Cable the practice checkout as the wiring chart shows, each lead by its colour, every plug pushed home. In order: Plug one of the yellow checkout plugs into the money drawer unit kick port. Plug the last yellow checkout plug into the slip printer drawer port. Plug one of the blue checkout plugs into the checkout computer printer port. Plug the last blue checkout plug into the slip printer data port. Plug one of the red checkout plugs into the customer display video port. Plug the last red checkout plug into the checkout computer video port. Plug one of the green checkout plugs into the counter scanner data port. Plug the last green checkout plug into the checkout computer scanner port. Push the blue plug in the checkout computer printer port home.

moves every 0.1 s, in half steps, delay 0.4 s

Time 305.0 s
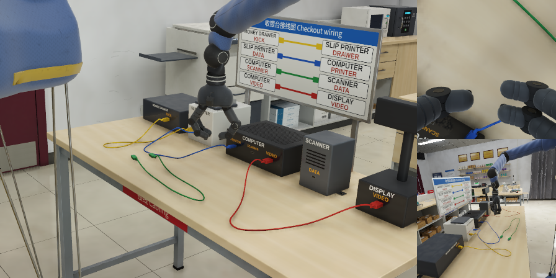C519 R505633651501600505404500527028t500474658i515524660m485524660e558499566

R416504560498466500500
R414508556498466500500
R414514554498464500500e445512587
R417526548500464500500e442518583
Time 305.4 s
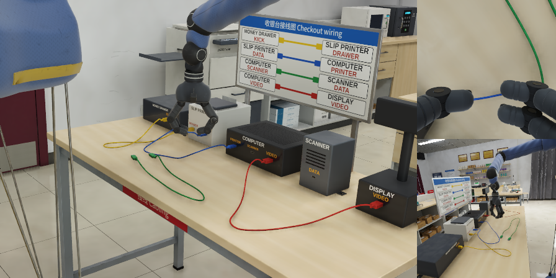C519 R487634663500600503400500501028t500474658i515524660m485524660e550501587

R423540543500466500500
R433544532500470500500
R448542523500476500500
R464530515500484500500
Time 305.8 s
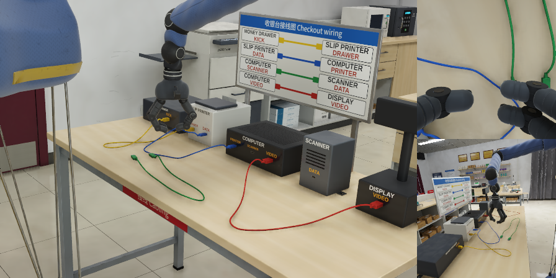C519 R470636676499600501403500475028t500474658i515524660m485524660e539503606

R483514504
hold
hold
hold
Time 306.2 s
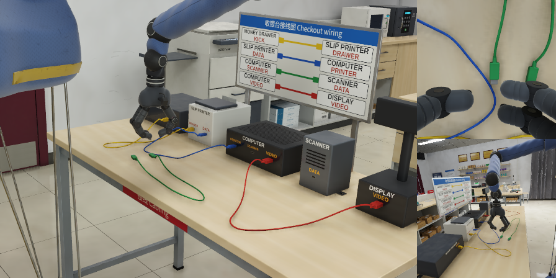C519 R456645683499600500411500454028t500474658i515524660m485524660e528509619

hold
R496498502
R498500502
hold
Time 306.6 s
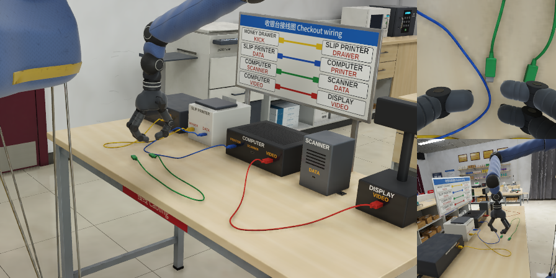C519 R454647684499600500413499451028t500474658i515524660m485524660e526510621

hold
hold
R504516484503498492500
R509534469505498486500
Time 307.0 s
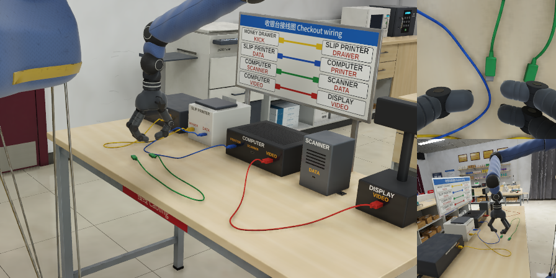C519 R454647684499600500412499452028t500474658i515524660m485524660e526510621

R509542465507498487500
R509540471507498489500e496520498
R504534482505500492500
R499526494
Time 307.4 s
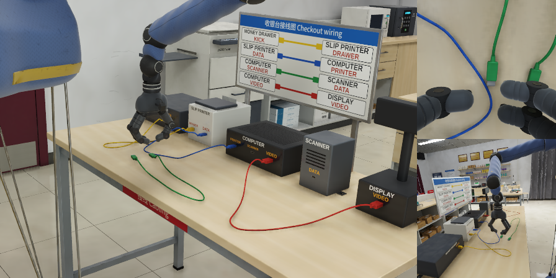C519 R455650682503600501413503451028t500474658i515524660m485524660e526511621

R498518498
R496510498
hold
Ri500500501
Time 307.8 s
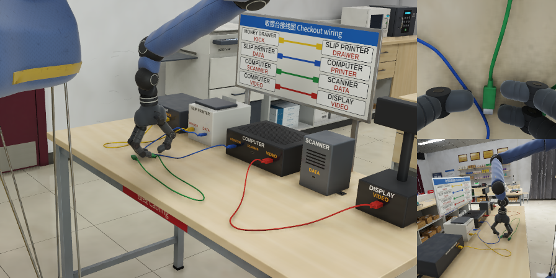C519 R457658677509599506414511451028t500474658i515524660m485524660e526515620

Rm500501501
hold
Rt500504500i500497501m500497501
Rt500505500i500496501m500496501
Rt500505500
R500502500t500504500i500496501m500496501
Rt500503500i500496500m500496500
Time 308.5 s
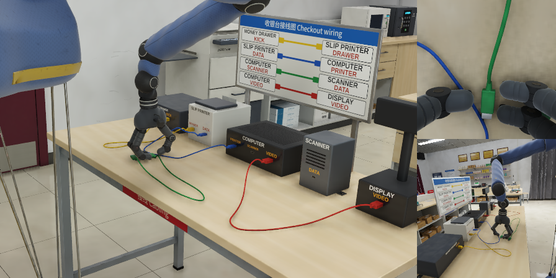C519 R457660677509599505414511451027t500474658i515523659m485523659e525517620

Rt500503500i500496501m500496501
Rt500503500i500496501m500496501
Rt500504500i500496501m500496501
Rt500501499i500499500m500499500
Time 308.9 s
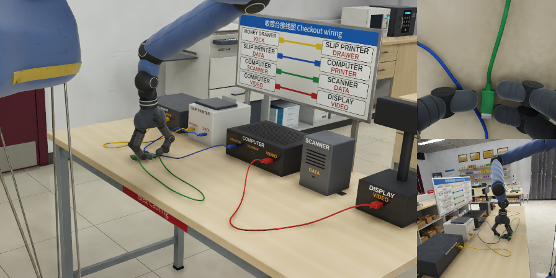C519 R457660677509599505414511451018t500479659i515519659m485519660e525517620

Rt500505496i500496497m500496497
Rt500509494i500493496m500493496
R498502500t500511493i500491495m500492495
Rt500511494i500490496m500491496
hold
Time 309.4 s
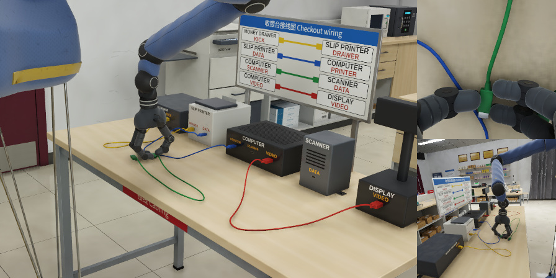C519 R457660677509599506414511451011t500482659i515516660m485515660e525517620

hold
R500502500493500509500
R500502500488500517500
R500504500492500515500
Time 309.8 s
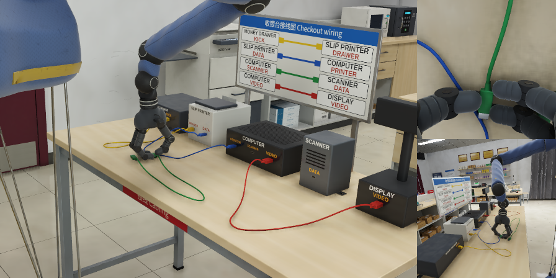C519 R457660677509599505414511451010t500483658i515516659m485515659e525517620

hold
R498504500
hold
hold
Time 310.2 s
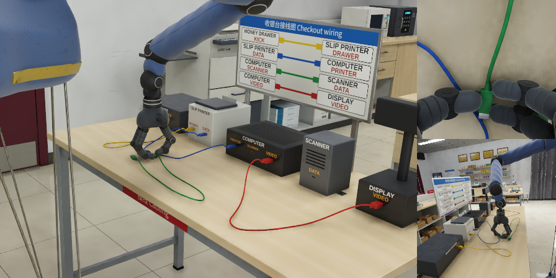C519 R457660677502600500413502451010t500483657i515516660m485515660e527517618

R498486500
R498468500
R498448500
R496442500e508460503
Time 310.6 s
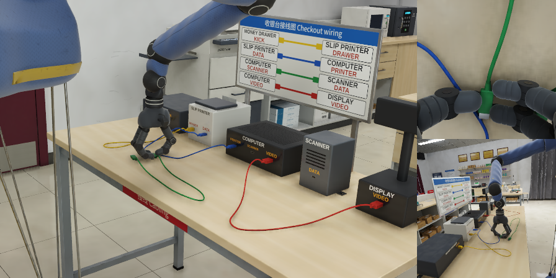C519 R457660677500600500413500451010t500483657i515516660m485515660e528518617

R498460500e504470504
Re500492502
hold
hold
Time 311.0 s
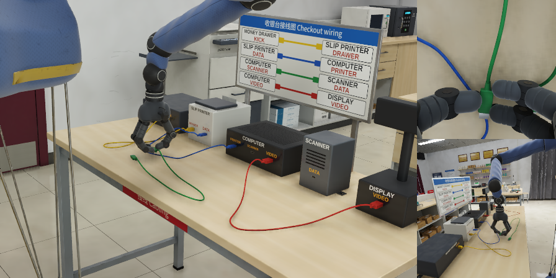C519 R457653677500600501413500451010t500483658i515515660m485515660e529514616

R510472501
R524444500500504500500
R540424498500514500500
R551420489498522500500
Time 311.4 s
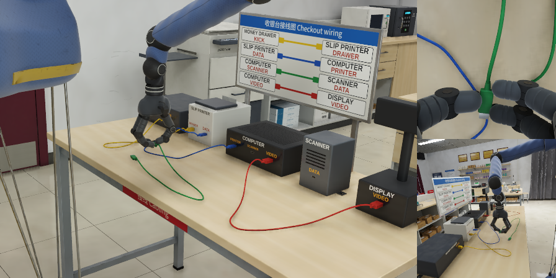C519 R457650677500600500413500451010t500483658i515515660m485515660e530510617

R568422481498528500500
R579434472498530500500e551452431
R588446462498530500500e550456424
R591456457498530500500
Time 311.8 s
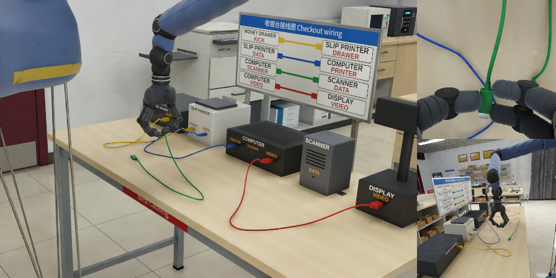C519 R464638676500600501410500457010t500483658i515515660m485515660e534504613

R591464453498530500500
R591468451500530498500
R591472449500530498500e539482407
R588476444498528500500
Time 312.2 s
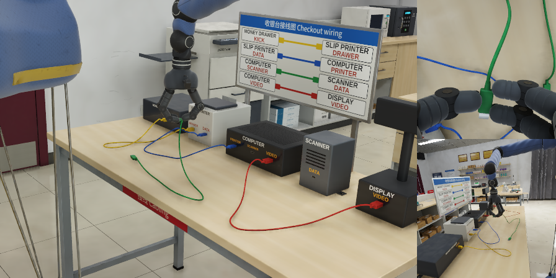C519 R482625670500600500403500477010t500483658i515515660m485515660e544493599

R584484440498528500500
R583490434500530500500e530494402
R581496430500530500500e526494402
R581498428498530500500e522498402
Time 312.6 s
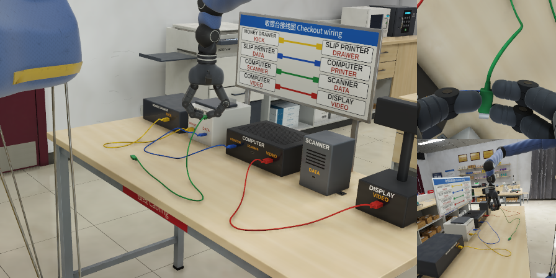C519 R502619659500600500400500499010t500483658i515515660m485515660e554489579

R580502423498530498500e518504401
R578504425500530498500e514506403
R575506427500530500500e509504406
R576514425498530500500
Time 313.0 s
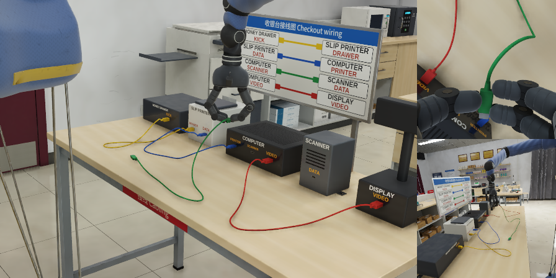C519 R520618645500600500402500521010t500483658i515515660m485515660e560487558

R574526425498528498500
R571534429500528498500
R569544430500530500500e497520429
R565550432500530500500
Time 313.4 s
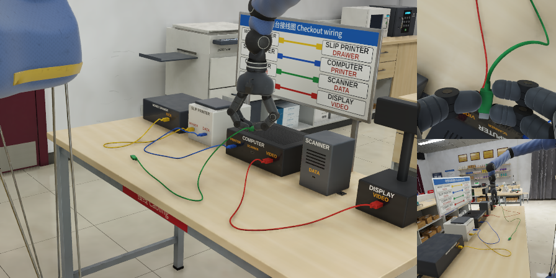C519 R537619629499600500409500542010t500483658i515515660m485515660e563487537

R562560438500530498500
R561566450500526498500
R557566471500516498500
R551562493e499530512
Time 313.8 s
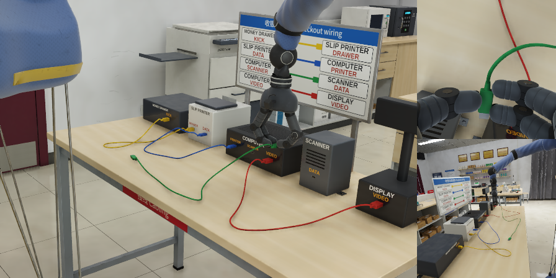C519 R553628613499600499420500560010t500483658i515515660m485515660e563491520

R537548510e501520528
R525534514
R511516511
hold
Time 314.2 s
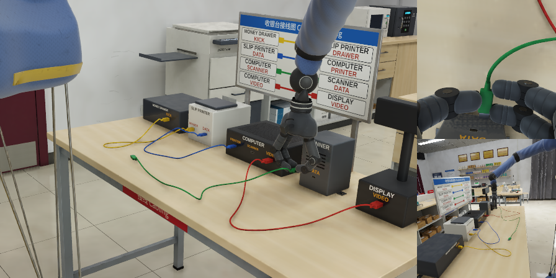C519 R566643604499600499431500572010t500483658i515515660m485515660e562497513

hold
hold
hold
R498498502
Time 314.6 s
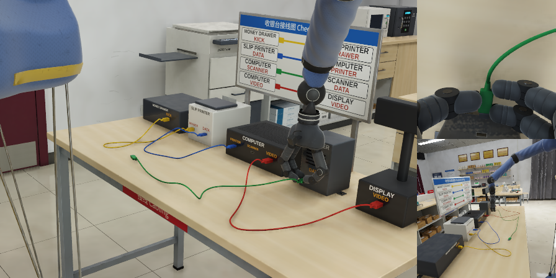C519 R571650606500600499431501572010t500483658i515515660m485515660e562501518

hold
hold
hold
R505496507502500500500
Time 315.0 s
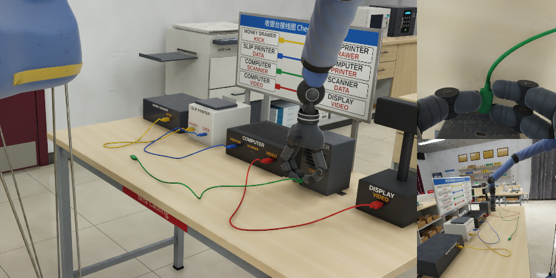C519 R571649606500600499431501572010t500483658i515515660m485515660e562501518

R513498513504500498500
R513498513
R509498511502502498500
R507496507
R506496505
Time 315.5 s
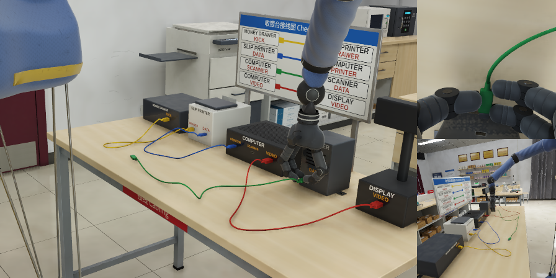C519 R572650607500600500431500572010t500483658i515515660m485515660e562501518

R504496504
R502496504
R502496504
R502496504
